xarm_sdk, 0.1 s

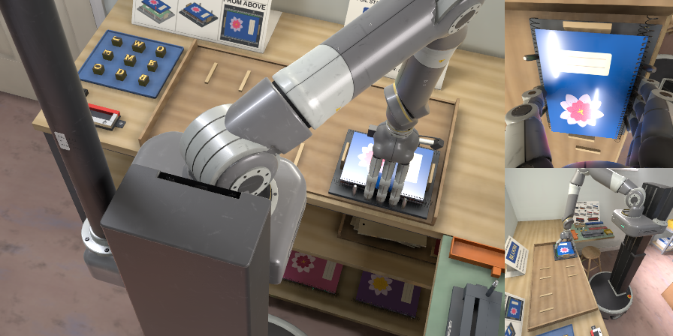R 503 -236 52, 13 0 -99, -99 -1 -13, 151, tips 0 -88 176, 30 86 179, 0 86 179, -30 86 178. Base. Camera -469 -213 1303, 56 19 -81, 31 -95 -1
arm.set_servo_cartesian([502.8, -236.0, 52.2, -172.5, -0.1, -89.7])
arm.set_gripper_position(840)
arm.move_thumb(0.0, -88.3, 176.2)
arm.move_index(30.3, 85.9, 178.7)
arm.move_middle(0.0, 85.5, 178.6)
arm.move_ring(-30.3, 85.5, 178.5)
base.move(0.0, 0.0, 0.0)

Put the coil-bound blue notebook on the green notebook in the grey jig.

arm.set_servo_cartesian([503.1, -236.3, 52.6, -172.4, -0.1, -89.6])
arm.set_gripper_position(759)
arm.move_thumb(0.0, -77.3, 180.2)
arm.move_index(30.3, 80.9, 180.7)
arm.move_middle(0.0, 79.5, 180.6)
arm.move_ring(-30.3, 80.5, 180.5)
base.move(0.1, 0.0, 0.0)
